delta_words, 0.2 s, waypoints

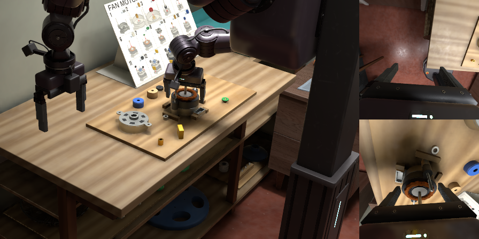R 68 890 1684, 9 93 37, -97 0 23, 100. L -231 701 1200, 0 100 0, 57 0 82, 110. Base. Camera 953, 3 50 86, 100 -6 0

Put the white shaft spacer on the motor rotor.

R up 13 near 1 B500500500
